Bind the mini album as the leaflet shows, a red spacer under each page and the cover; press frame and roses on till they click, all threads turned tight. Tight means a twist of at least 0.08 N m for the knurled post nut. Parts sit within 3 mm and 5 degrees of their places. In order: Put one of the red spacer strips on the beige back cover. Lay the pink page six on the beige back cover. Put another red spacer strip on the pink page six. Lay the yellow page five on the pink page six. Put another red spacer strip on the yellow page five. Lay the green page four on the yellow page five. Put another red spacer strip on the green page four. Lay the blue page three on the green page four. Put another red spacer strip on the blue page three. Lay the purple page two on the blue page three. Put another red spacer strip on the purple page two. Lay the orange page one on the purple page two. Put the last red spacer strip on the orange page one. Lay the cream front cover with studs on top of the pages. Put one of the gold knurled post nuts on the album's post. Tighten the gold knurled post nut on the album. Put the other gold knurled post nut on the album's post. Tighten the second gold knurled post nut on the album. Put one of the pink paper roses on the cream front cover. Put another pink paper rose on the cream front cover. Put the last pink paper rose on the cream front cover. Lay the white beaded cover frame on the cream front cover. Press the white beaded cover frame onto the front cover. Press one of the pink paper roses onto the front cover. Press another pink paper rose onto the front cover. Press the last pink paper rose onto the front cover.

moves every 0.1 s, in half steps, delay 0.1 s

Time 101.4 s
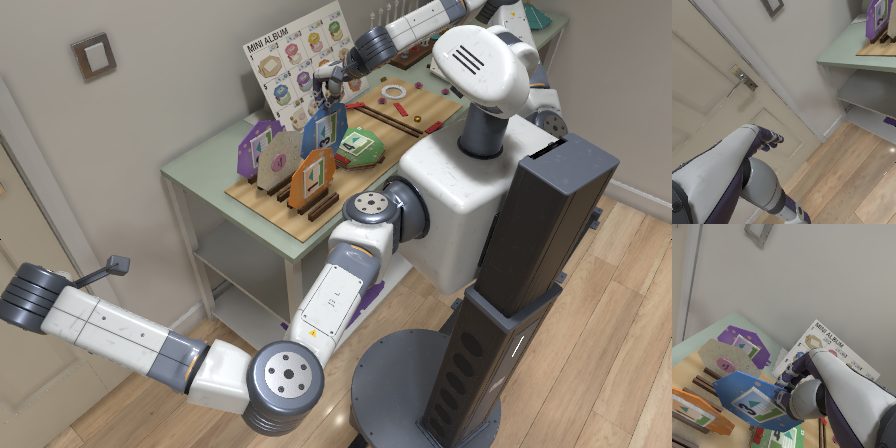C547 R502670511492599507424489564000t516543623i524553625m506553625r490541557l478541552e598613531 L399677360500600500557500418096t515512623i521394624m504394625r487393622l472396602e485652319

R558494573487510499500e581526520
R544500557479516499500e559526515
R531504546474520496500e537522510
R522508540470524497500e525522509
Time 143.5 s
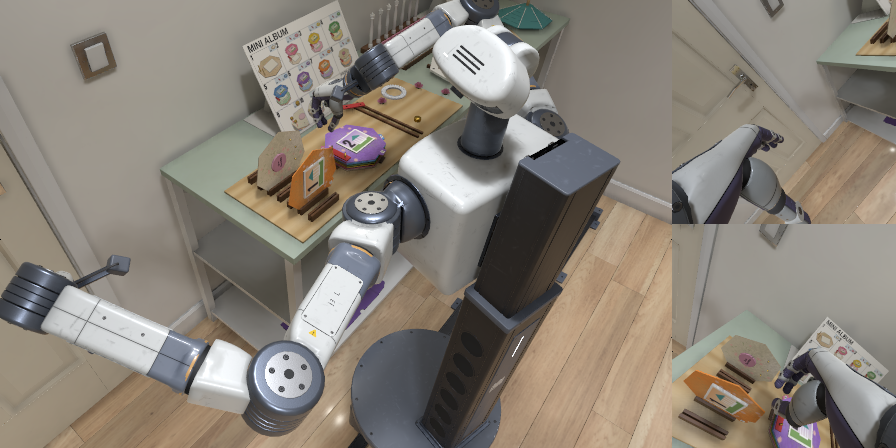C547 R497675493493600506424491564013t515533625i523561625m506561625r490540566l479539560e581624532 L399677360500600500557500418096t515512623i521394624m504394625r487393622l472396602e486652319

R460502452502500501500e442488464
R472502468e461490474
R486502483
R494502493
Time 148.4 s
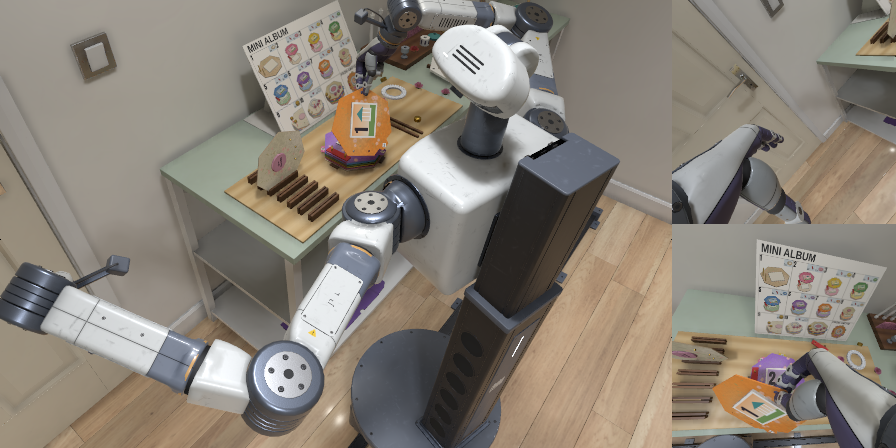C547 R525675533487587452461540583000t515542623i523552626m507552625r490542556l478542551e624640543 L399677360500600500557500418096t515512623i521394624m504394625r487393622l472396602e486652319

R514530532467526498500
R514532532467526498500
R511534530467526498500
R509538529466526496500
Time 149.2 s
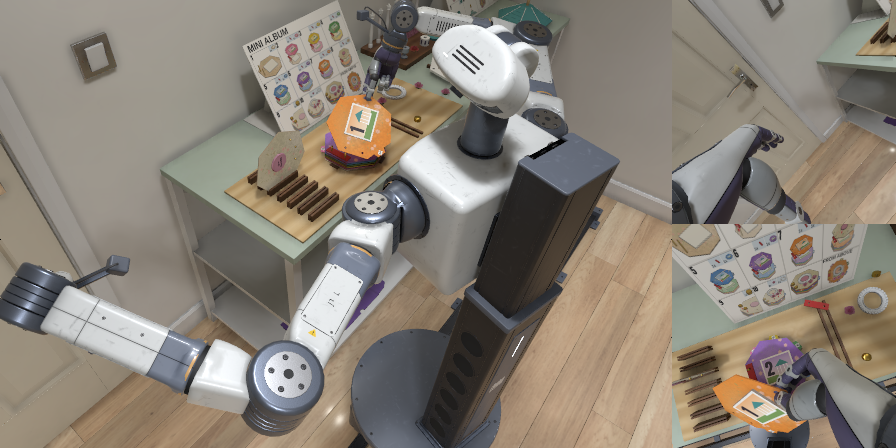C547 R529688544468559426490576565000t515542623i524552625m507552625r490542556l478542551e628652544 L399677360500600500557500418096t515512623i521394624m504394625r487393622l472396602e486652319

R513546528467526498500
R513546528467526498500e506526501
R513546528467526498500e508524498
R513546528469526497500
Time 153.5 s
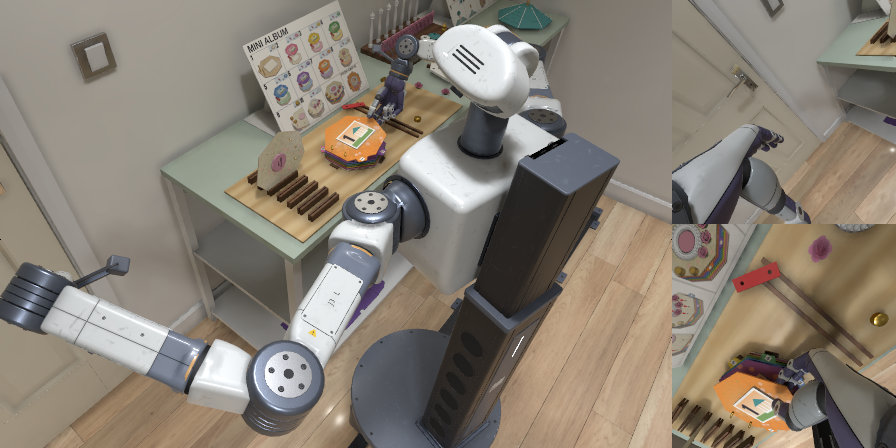C547 R533712557440535428523594527018t515531623i524563625m506563625r490540559l478540554e629663544 L399677360500600500557500418096t515512623i521394624m504394625r487393622l472396602e486652319

Rl501498503
Ri500499500r500500502
R500500500501500498500r500500502
R500500500505500495500r500500502l500500502
R498502499512500491500r500500502e494480501 Le502500500
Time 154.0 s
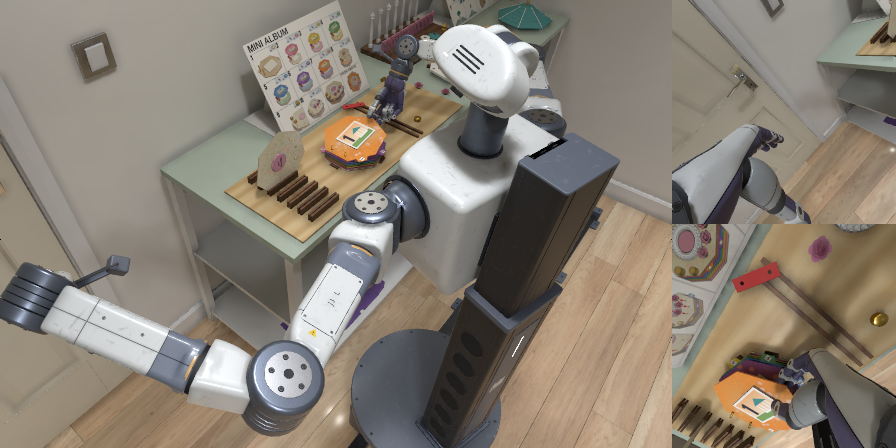C547 R533712557440535428523593527017t515531624i524563625m507563625r490540563l479538557e629663544 L399677360500600500557500418096t515512623i521394624m504394625r487393622l472396602e486652319

R497504497519500485500r500500502
R497504495526500480500l500501501
R497506495531500474500
R497506497531498474500
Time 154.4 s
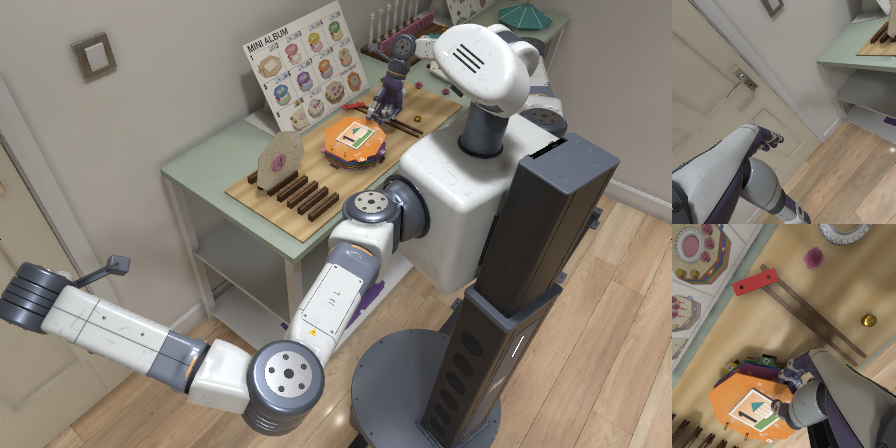C547 R533713556444549433532587537017t515531624i523563625m507563625r490540565l478539559e628659545 L399677360500600500557500418096t515512623i521394624m504394625r487393622l472396602e486652319

R498506500529498477500
R505504505524500480500
R511502514517500486500
R517496519514500489500
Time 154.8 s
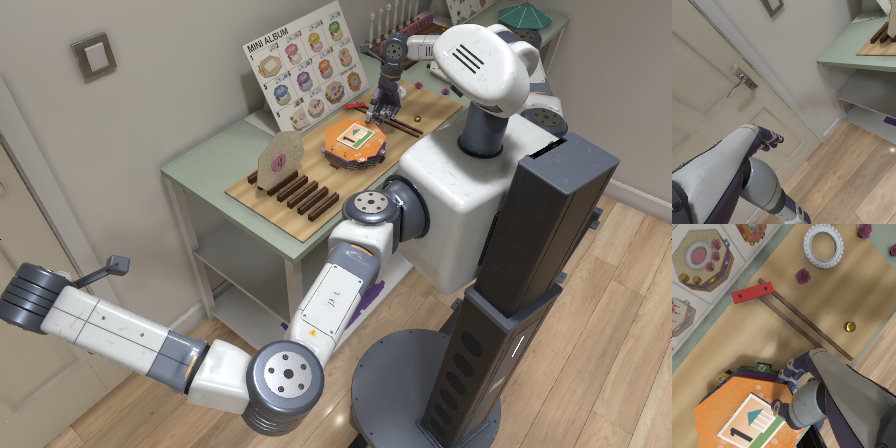C547 R533715557454569444544572553017t515531624i523563625m507563625r490540566l478539560e624654545 L399677360500600500557500418096t515512623i521394624m504394625r487393622l472396602e486652319

R520486524516500488500
R520472522519500483500
R517460521522500480500e489460496
R511460514521500483500
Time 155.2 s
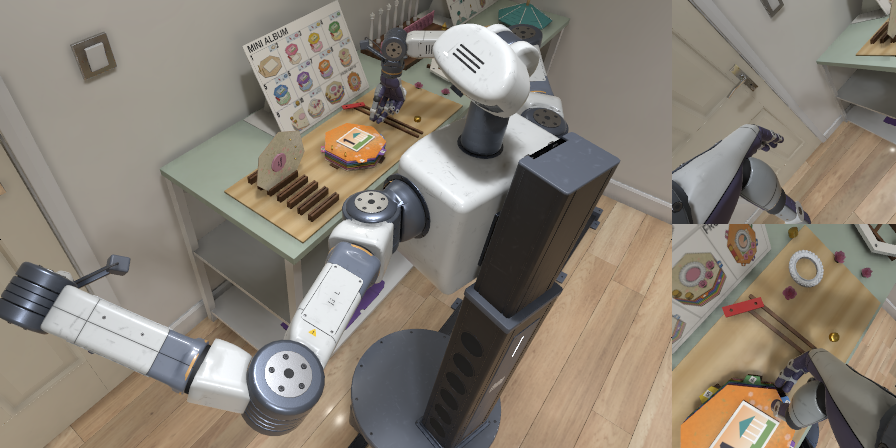C547 R537713561460578452550562560017t515531624i523563625m507563625r490540566l478539560e623651545 L399677360500600500557500418096t515512623i521394624m504394625r487393622l472396602e486652319

R509468510516500488500
R505482505508500492500
hold
hold
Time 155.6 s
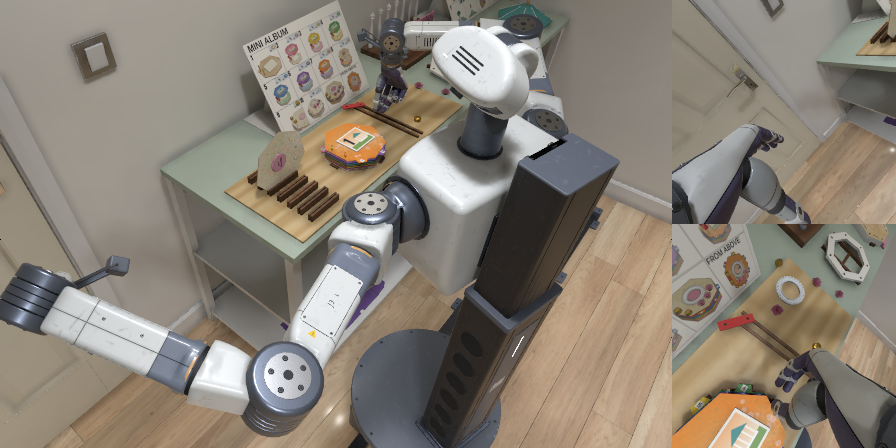C547 R539707564467586461555550567017t515531624i523563625m507563625r490540566l478539560e621645545 L399677360500600500558500418096t515512623i521394624m504394625r487393622l472396602e485653319

hold
hold
R497500503502494501500t500487500i500512500m500512500
R496502507507484503500t500476500i500524500m500524500
R491504514514470507500t500476500i500524500m500524500
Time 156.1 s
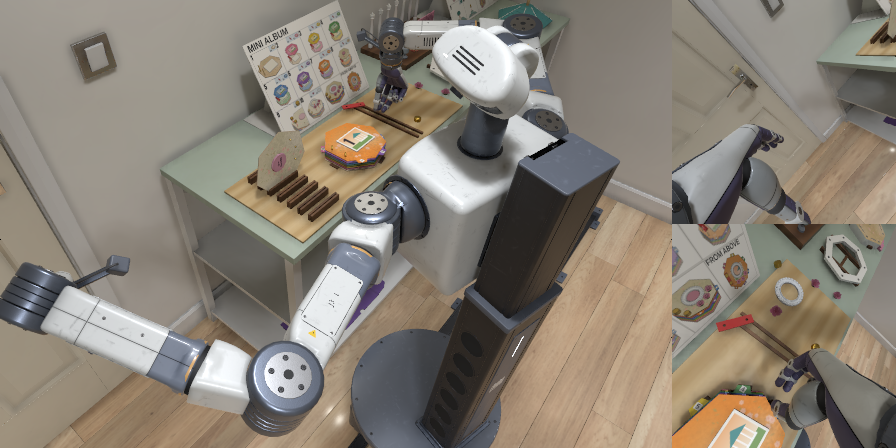C547 R539707564468587462555550568022t515528624i524566625m507566625r490540566l478539560e621645545 L399677360500600500557500418096t515512623i521394624m504394625r487393622l472396602e485653319

R489504523521456510500
R484504528526444513500
R483506531530436514500e528510498
R481506533530432516500e530512497
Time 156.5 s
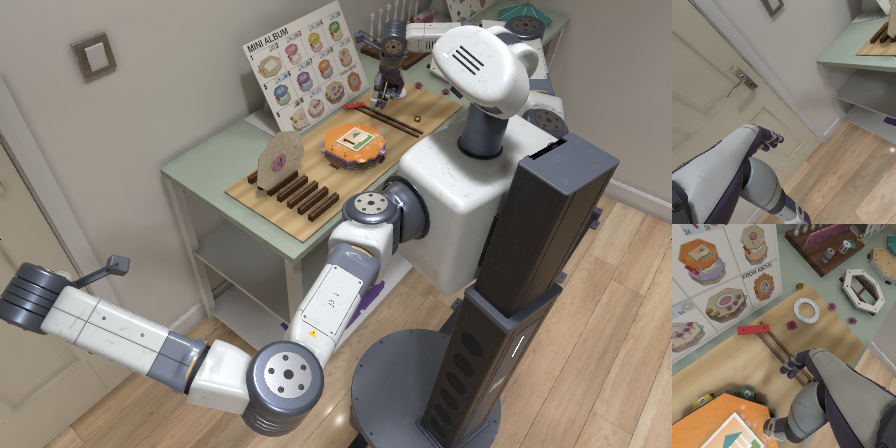C547 R537708569474590465526541587070t515505624i524589625m507589625r490540566l478539560e625647545 L399677360500600500557500418096t515512623i521394624m504394625r487393622l472396602e485653319

R481506533532430515500e530514497
R481506533530430514500e528514496
R481506533527430512500e524516496
R481506535525430511500e516518498
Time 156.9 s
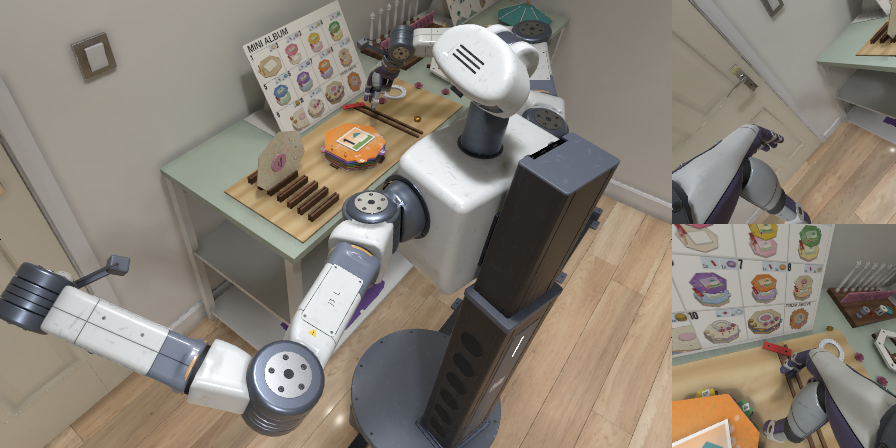C547 R533709576480594473478522595070t515504624i524589625m507590625r490540566l478539560e629649544 L399677360500600500557500418096t515512623i521394624m504394625r487393622l472396602e485653319

R481506535525428509500
R481508533524426507500
R481508533524426507500
R481506533524426505500
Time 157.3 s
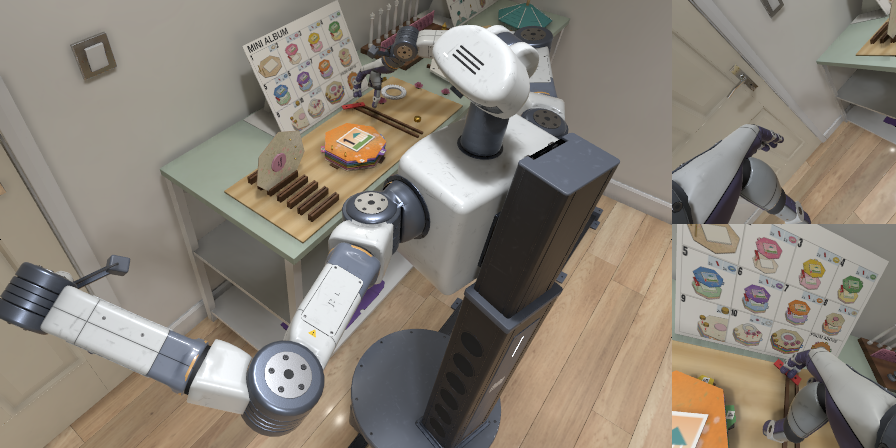C547 R530710582486597479440508579070t515504624i524589625m507590625r490540566l478539560e630653544 L399677360500600500557500418096t515512623i521394624m504394625r487393622l472396602e485652319

R481506533521426503500
R481506533519424502500
R481508535518422500500
R481508535518422498500
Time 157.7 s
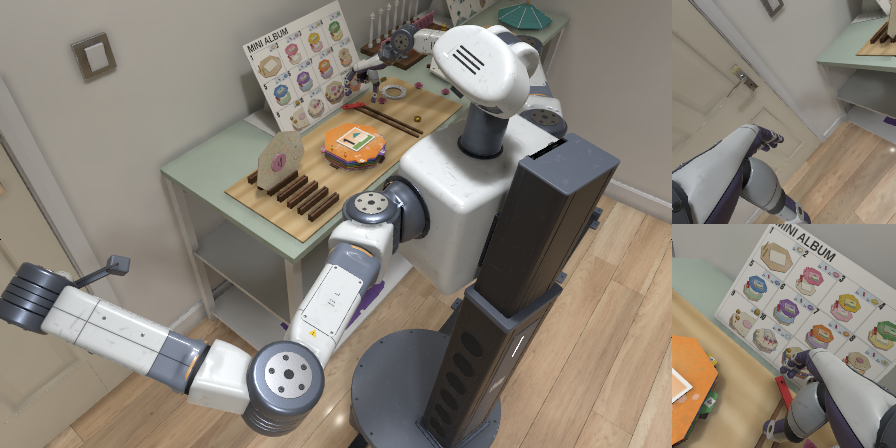C547 R527711588492599487409498542070t515504624i524589625m507590625r490540566l478539560e624659545 L399677360500600500557500418096t515512623i521394624m504394625r487393622l472396602e485652319

R479508534518424496500e400518503
R481506531515430494500e391506499
R484504526514440497500e391498491 Le500500500
R490502521512456497500
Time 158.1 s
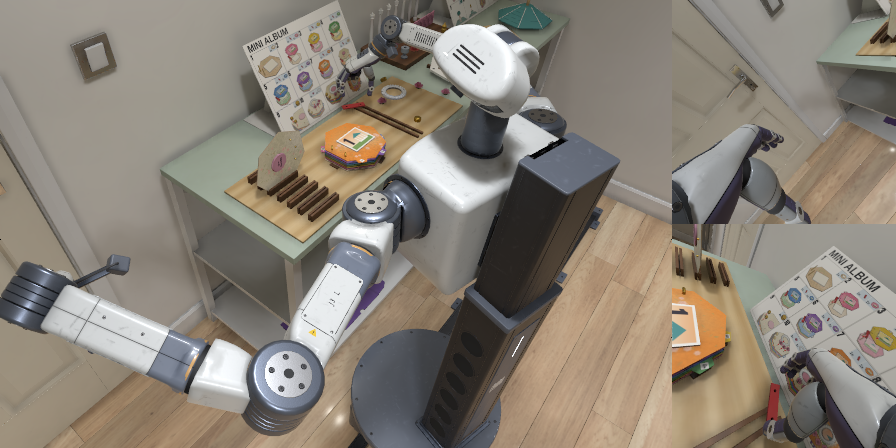C547 R523713595498600495400498492070t515504624i524589625m507590625r490540566l478539560e606664546 L399677360500600500557500418096t515512623i521394624m504394625r487393622l472396602e485653319

R495500514508472498500
R501506506503486497500
hold
hold
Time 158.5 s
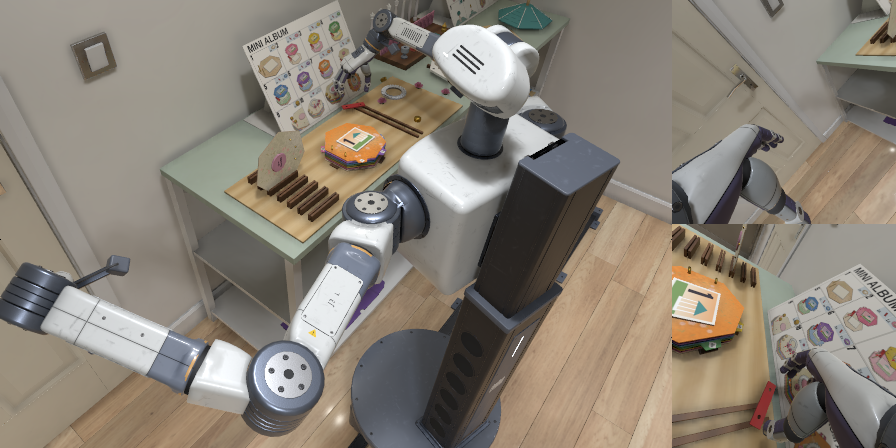C547 R522714598500600500405500470070t515504624i524589625m507590625r490540566l478539560e592663544 L399677360500600500557500418096t515512623i521394624m504394625r487393622l472396602e486652319

hold
hold
hold
R500508502
R500518502
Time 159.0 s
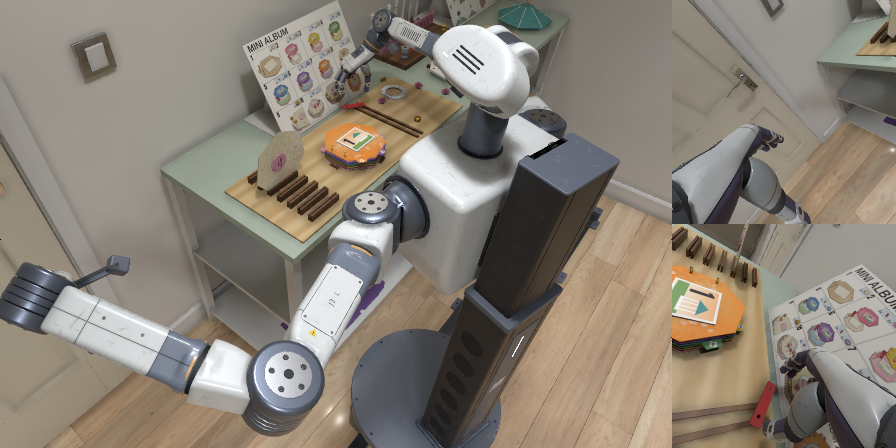C547 R522714598500600500405500470070t515504624i524589625m507590625r490540566l478539560e592663544 L399677360500600500557500418096t515512623i521394624m504394625r487393622l472396602e486652319

R500534502
R500542502
R500544500
R500540500t500505500i500495500m499495500
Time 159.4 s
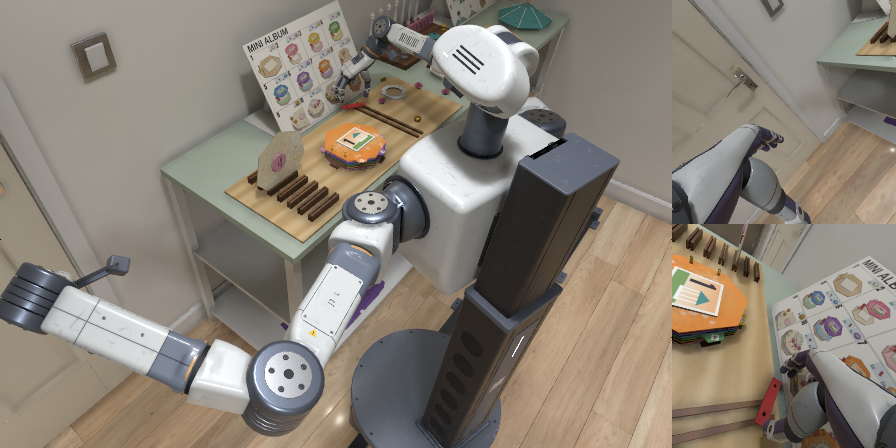C547 R522720598500600500405500470070t515504624i524589625m507590625r490540566l478539560e590666543 L399677360500600500557500418096t515512623i521394624m504394625r487393622l472396602e486652319

R500526500
R500516500t500505500i500495500m500495500
Rt500504500i500495500m500495500
Rt500504500i500495500m500495500
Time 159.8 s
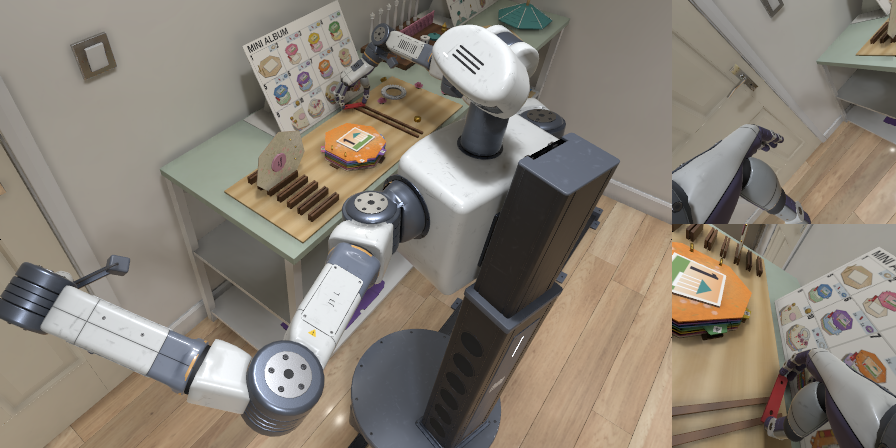C547 R522725598500600500405500470061t515509624i524584625m506585625r490540566l478539560e589669543 L399677360500600500557500418096t515512623i521394624m504394625r487393622l472396602e486652319

Rt500499500i500495500m500499500
Ri500495500
Rt500501500i500499500
Rt500507500i500498500m500497500r500500499l501500499
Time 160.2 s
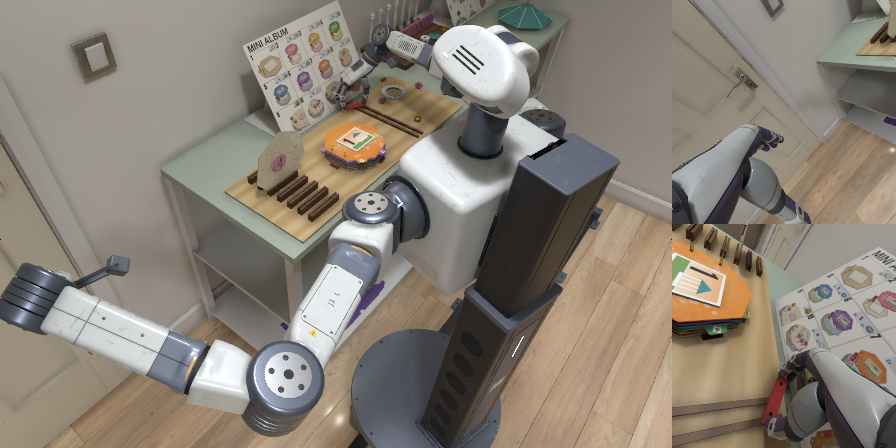C547 R522725598500600500405500470058t515508624i524580626m506583625r490540566l478539560e589669543 L399677360500600500557500418096t515512623i521394624m504394625r487393622l472396602e486652319

Rt501513499i500495499m500494499r500500497l501500497
Rt501516499i499493499m500493499
Rr500500497l501500497
Rr500500497
Rl500500498
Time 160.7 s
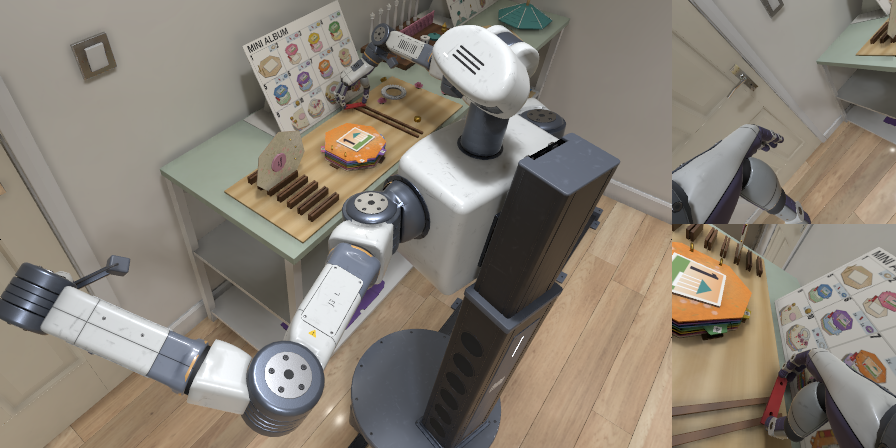C547 R522725598500600500405500470058t515509625i524580625m506583625r490540561l479539555e589669543 L399677360500600500557500418096t515512623i521394624m504394625r487393622l472396602e486652319

R500496500r500500497l500500498
R500486500
R498470492500504502500r500501497l500501498
R494456475500512502500
R491452455500520500500e596474517
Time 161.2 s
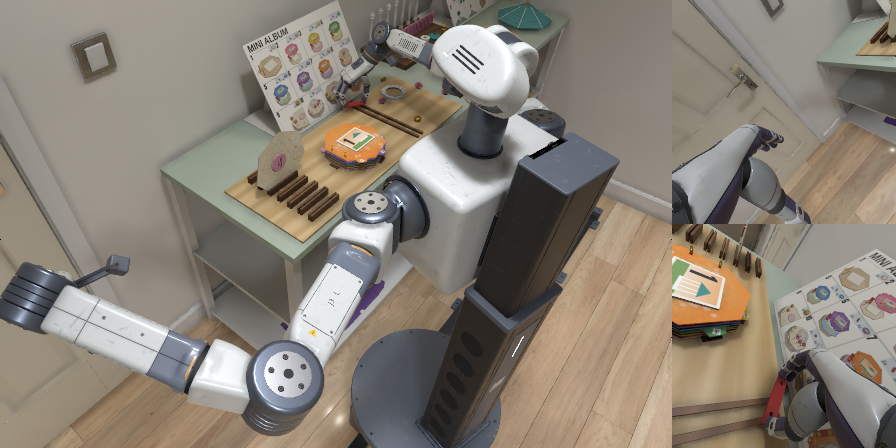C547 R522722598500600500404500471058t514509625i524580625m506583625r490540559l479540553e591668543 L399677360500600500557500418096t515512623i521394624m504394625r487393622l472396602e486652319

R489456435500528500500r500501499l500501499
R485462419498532500500
R483468408498536500500
R480472398498540500500r499501499l500501499
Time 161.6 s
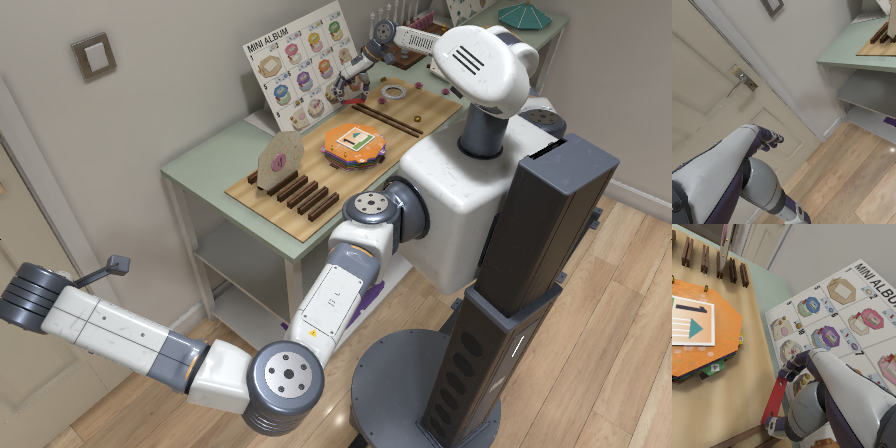C547 R519713585500600501400500490058t514509625i524580625m506583625r490541557l478541552e613661546 L399677360500600500557500418096t515512623i521394624m504394625r487393622l472396602e485653319

R479480392498542500500
R478488388499542502500e532456497
R478494388498544500500e514456497
R478496390498544500500e493458497
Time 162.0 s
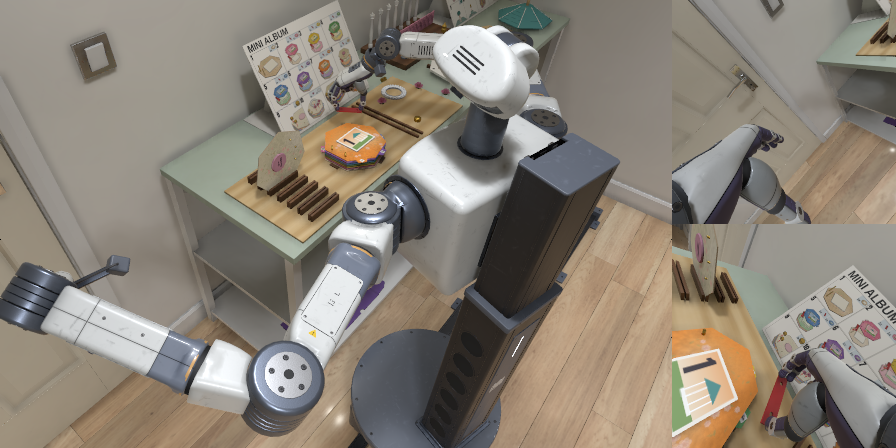C547 R516710567500600501401500515058t514509625i524580625m506583625r490542556l478542551e620655546 L399677360500600500558500418096t515512623i521394624m504394625r487393622l472396602e486652319

R478498390498544500500e479470499
R478496390500544500500
R479496392500544500500
R480496396498542500500
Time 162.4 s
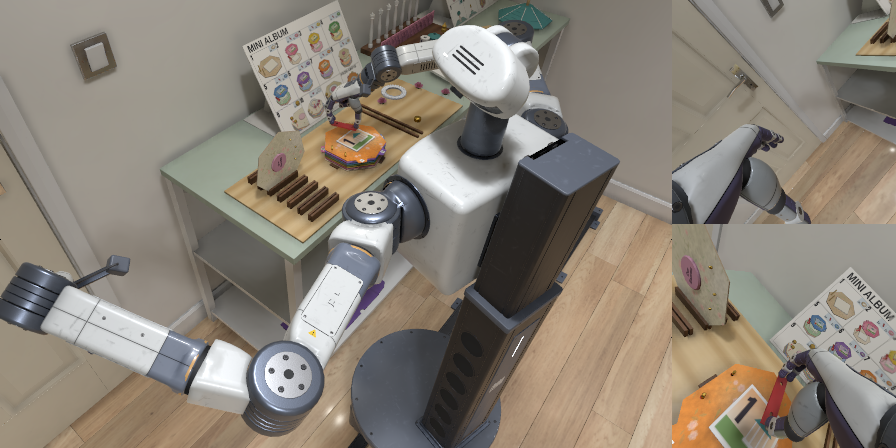C547 R512709545500600501409500542058t514509625i524580625m506583625r490542556l478542551e616649546 L399677360500600500557500418096t515512623i521394624m504394625r487393622l472396602e486652319

R482496416498534500500
R486498440498524500500
R493498469500514498500
hold
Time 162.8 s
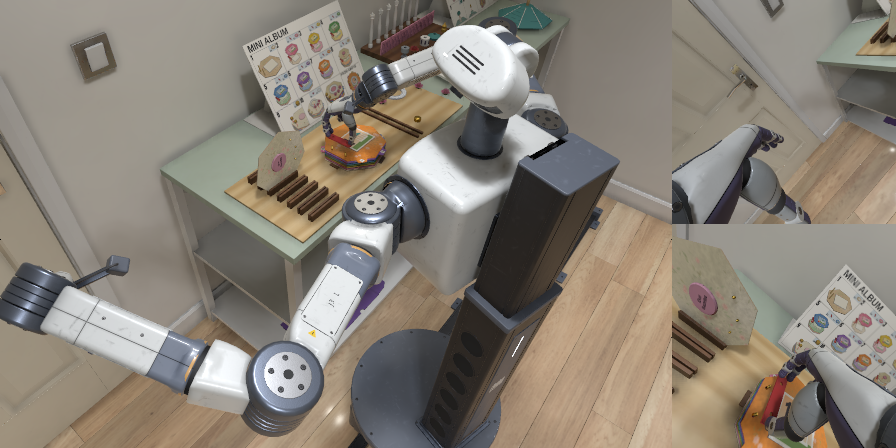C547 R509708529500600500422499562058t514509625i524580625m506583625r490542556l478542551e605647545 L399677360500600500557500418096t515512623i521394624m504394625r487393622l472396602e485652319

hold
hold
R498506500
R498512500
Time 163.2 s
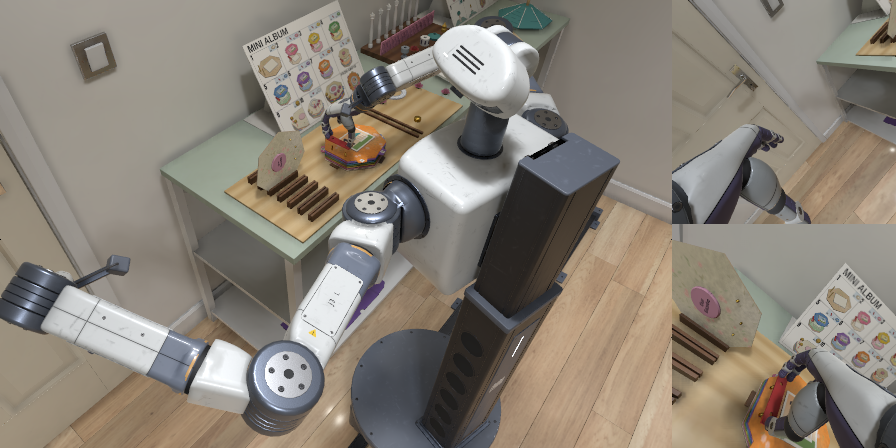C547 R509708527500600500423500564058t514509625i524580625m506583625r490542556l478542551e603647545 L399677360500600500557500418096t515512623i521394624m504394625r487393622l472396602e485652319

R499524502498502500500
R497530503
R499532502
R498528500500500502500r500501500e496512501
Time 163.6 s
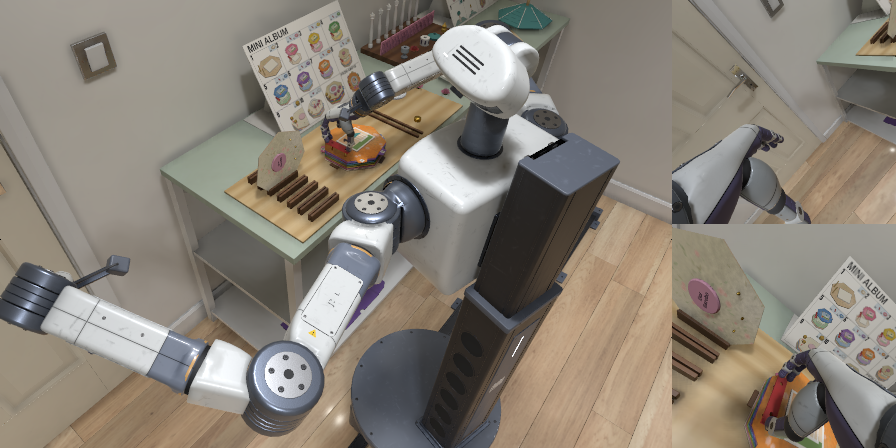C547 R508713528500600499424500565058t514509625i524580625m506583625r490542556l478542551e603650545 L399677360500600500557500418096t515512623i521394624m504394625r487393622l472396602e486652319

R500522500t501511499i500497500m500496499r500500501l500499501e498506500
R500516500t501502500i500504500m500502500r500499506l501497503
Rt501496500i500508500m500505500l501498505
Rt501494500i500509500m500506500
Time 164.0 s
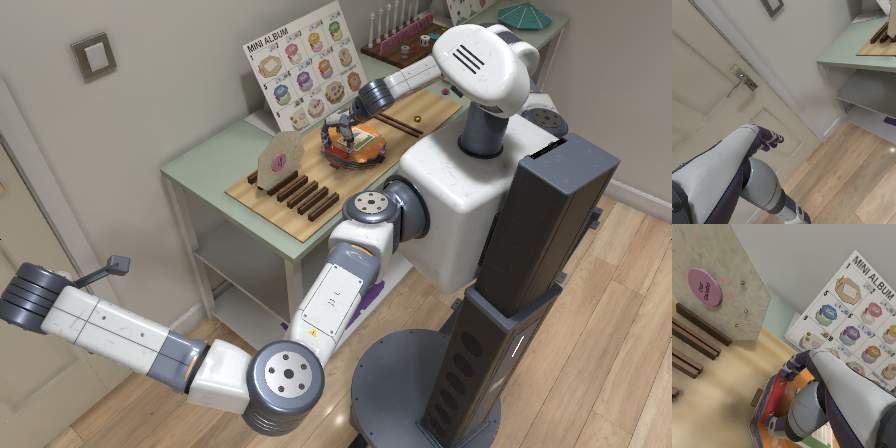C547 R508717528499600500424500565059t515510624i524582625m506584625r490541560l478540553e602651545 L399677360500600500557500418096t515512623i521394624m504394625r487393622l472396602e486652319

Ri500505500m500504500r500500502l500500502
Rt500498500r500500502l500500502
R500500500r500500502
Rr500500502
Rr500500502l501500502
R500492500
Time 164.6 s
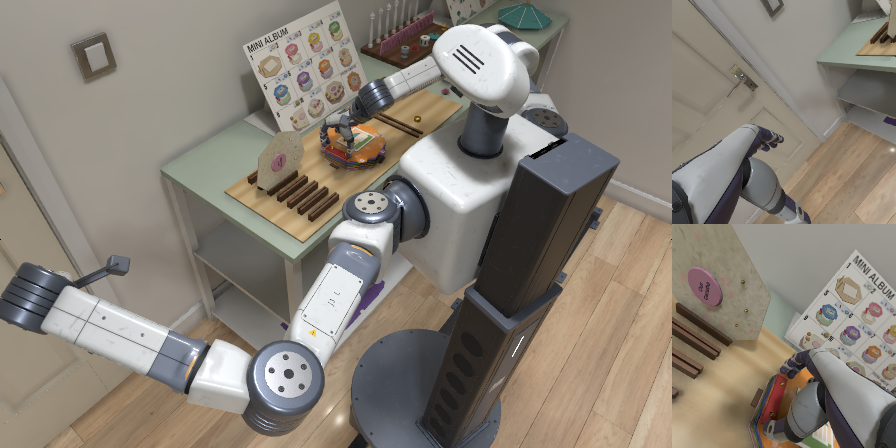C547 R508717528499600500424500565070t515504624i524589625m506589625r490541564l478540557e602651545 L399677360500600500557500418096t515512623i521394624m504394625r487393622l472396602e486652319

R500480500r500499501
R499456496t500512500i500488500m500488500
R496430493
R493410489502500501500t500511500i500489500m500488500e498452492
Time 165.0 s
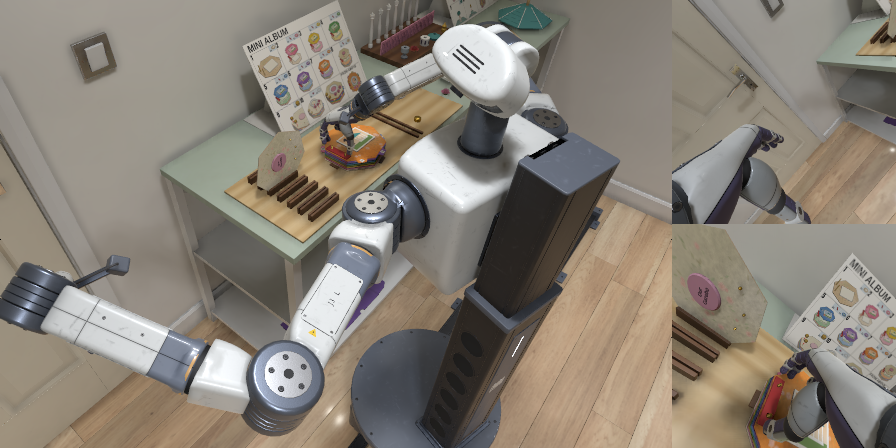C547 R508713528499600500424500565064t515507625i524586626m506586625r490540566l479539559e603650545 L399677360500600500557500418096t515512623i521394624m504394625r487393622l472396602e486652319

R492400485503500503500t500510500i500488500m500488500e500444490
R484406483503500503500t500509500i500488500m500488500e491444488
R469412483503500503500t500510500i500487500m500488500
R449424483t500511500i500494500m500495500
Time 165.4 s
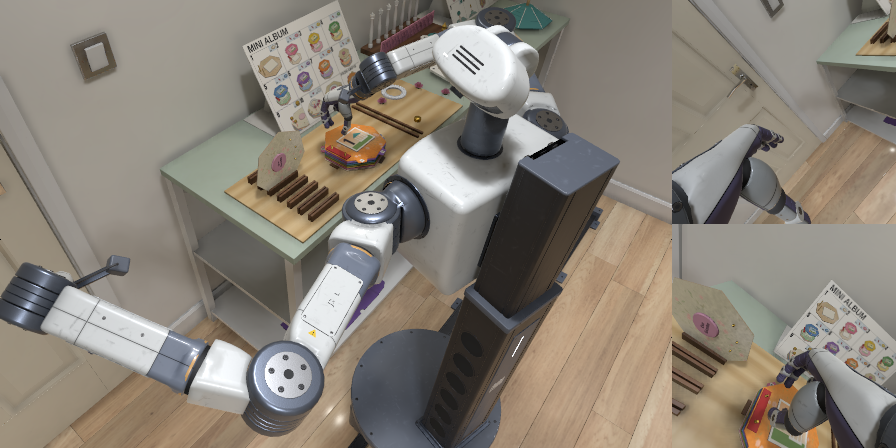C547 R505693525497600501424497565029t515523625i524567626m506567625r490540566l479539559e601637543 L399677360500600500557500418096t515512623i521394624m504394625r487393622l472396602e486652319

R430434481503500503500t500501500
R419442480505500503500t500504499i499496499m500496499
R417450478t500504500i500498500m500497500
R419456470503500503500t500506499i500497499m500498499e422474465
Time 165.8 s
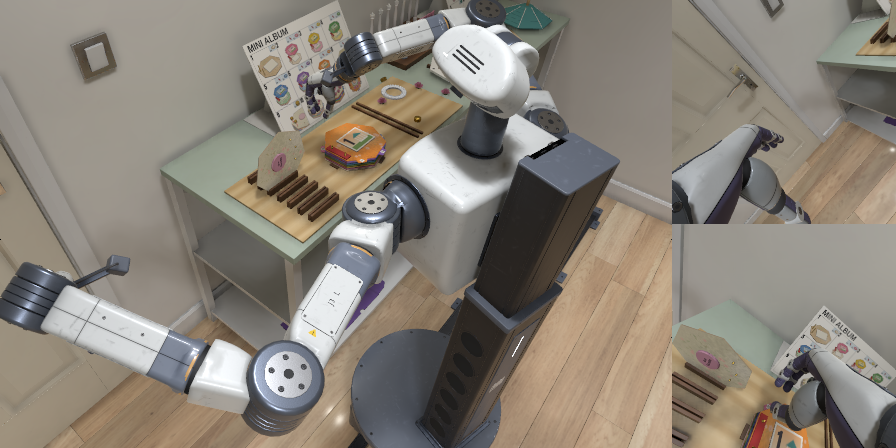C547 R494681522496600503424495565019t515529625i524562625m506563625r490540566l479539559e591633540 L399677360500600500557500418096t515512623i521394624m504394625r487393622l472396602e486652319

R424472456503500503500t501511497i500495498m500496498r500500497l500500498e425478462
R429486441503498505500t499500500i500501500m500501500r500500501l500500501e425484460
R433498432t499497501m500501501r500500501
R444502435503500503500l500500501
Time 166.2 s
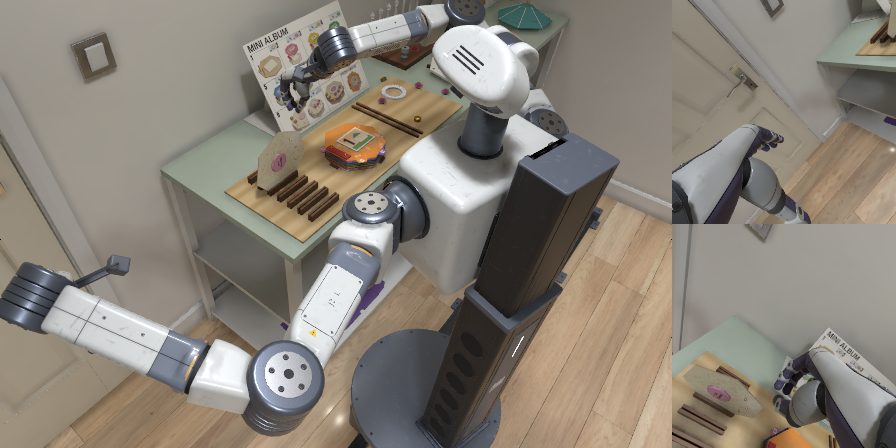C547 R479675514494600505424492564006t516537623i524558624m506559624r490540565l479539558e576629532 L399677360500600500557500418096t515512623i521394624m504394625r487393622l472396602e486652319

R460506450
R477504472
R491500490500500502500
hold
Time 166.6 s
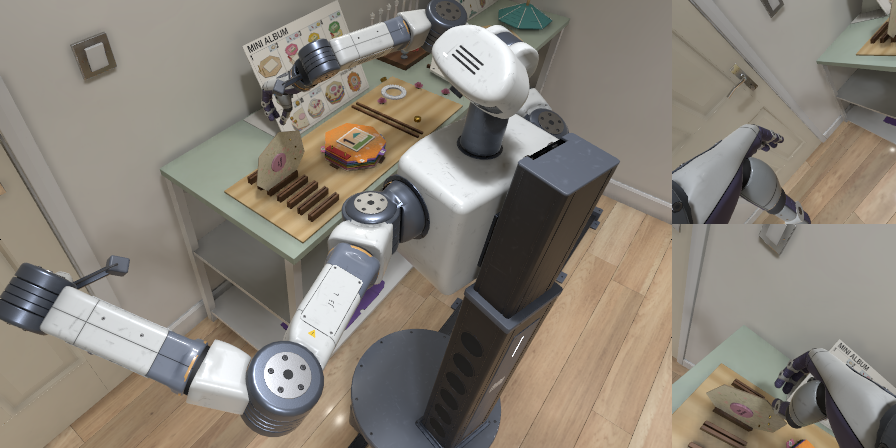C547 R470676503493600507424490564013t515533624i524561625m506561625r490540566l478539559e566629526 L399677360500600500557500418096t515512623i521394624m504394625r487393622l472396602e486652319

hold
hold
R500510500
R500520500
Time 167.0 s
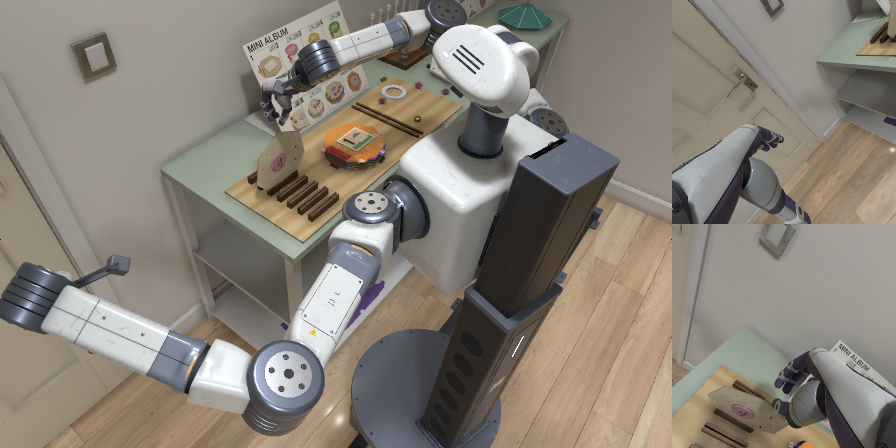C547 R470676503492599507424490564013t515533624i524561625m506561625r490540566l478539559e566629526 L399677360500600500557500418096t515512623i521394624m504394625r487393622l472396602e486652319

R500536500
R500544500
R500548500e495516503
R500544500t500505500i500496500m500495500
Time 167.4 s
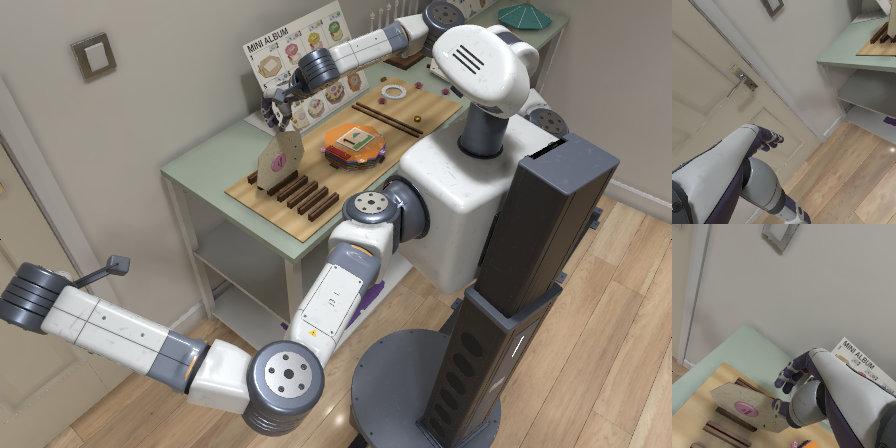C547 R470682503492599507424490564013t515533624i524561625m506561625r490540566l478539559e565632527 L399677360500600500557500418096t515512623i521394624m504394625r487393622l472396602e486652319

R500530500
R500520500t500505500i500495500m500495500
R500508500t500505500i500495500m500495500
Rt500505500i500495500m500495500
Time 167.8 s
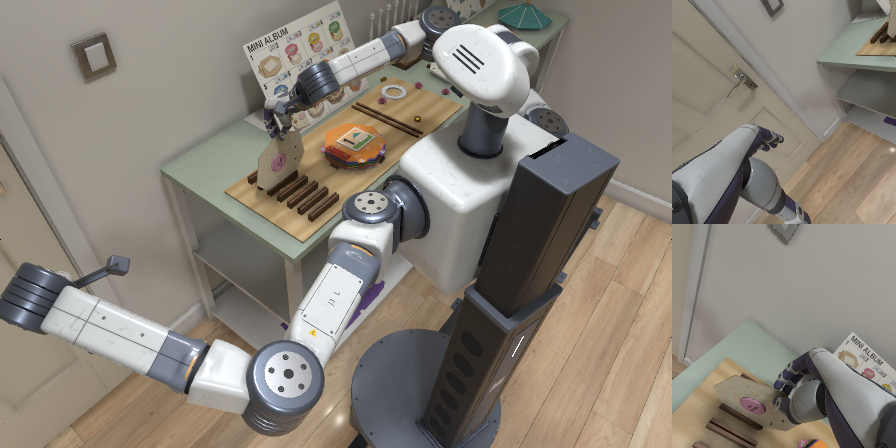C547 R470688503492599507424490564004t515537624i524557625m506556625r490540566l478539559e564634527 L399677360500600500557500418096t515512623i521394624m504394625r487393622l472396602e486652319

Rt500503500i500495500m500498500
Rt503520491i498491496m499491494r500500499l501500499
Rt506540476i495482490m498481487r500500497l501500497
Rt510550461i493475484m497475482
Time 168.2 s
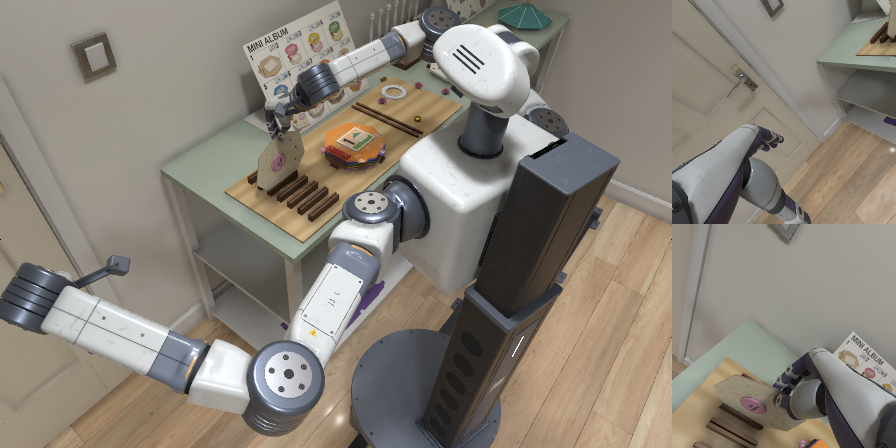C547 R470688503492599507424490564000t515540625i524553626m506553625r490540566l479539559e564634527 L399677360500600500557500418096t515512623i521394624m504394625r487393622l472396602e486652319

Rt509548463r500500497l500500497
Rt509548463i492474485m497474482r500500497
Rl501501498
Rr500500497l501501498
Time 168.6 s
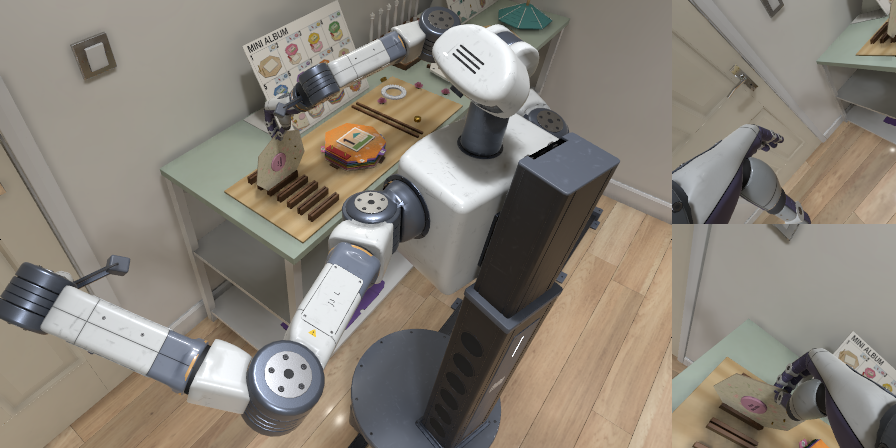C547 R470688503492599507424490564000t515543623i524553625m507553625r490540562l479540556e564634528 L399677360500600500557500418096t515512623i521394624m504394625r487393622l472396602e486652319

R500498500
R500492500i493474484r500501497l500500498
R502484501
R508468508t509547464r500501498l500501498
